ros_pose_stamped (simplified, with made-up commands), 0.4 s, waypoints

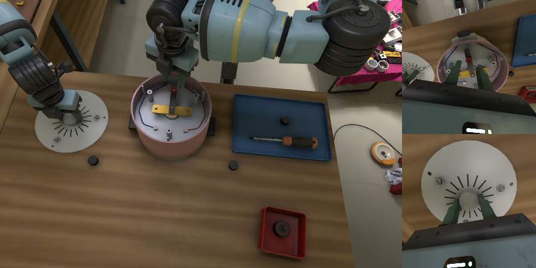R 391 -392 18, 0 0 -100, -1 100 0, 43. L 328 -90 167, 0 0 -100, 40 91 0, 36. Base. Camera 718 -32 730, -40 4 -92, -7 100 7
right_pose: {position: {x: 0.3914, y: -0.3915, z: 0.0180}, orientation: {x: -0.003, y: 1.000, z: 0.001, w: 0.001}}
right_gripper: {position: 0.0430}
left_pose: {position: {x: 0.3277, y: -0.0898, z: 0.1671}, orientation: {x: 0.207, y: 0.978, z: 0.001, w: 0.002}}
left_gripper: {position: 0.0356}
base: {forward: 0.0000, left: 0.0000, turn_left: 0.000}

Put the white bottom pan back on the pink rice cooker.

right_pose: {position: {x: 0.3913, y: -0.3915, z: 0.0350}, orientation: {x: 0.001, y: 1.000, z: 0.003, w: 0.003}}
right_gripper: {position: 0.0324}
left_pose: {position: {x: 0.3306, y: -0.0718, z: 0.1671}, orientation: {x: 0.160, y: 0.987, z: 0.001, w: 0.002}}
left_gripper: {position: 0.0456}
base: {forward: -0.0001, left: 0.0001, turn_left: 0.000}
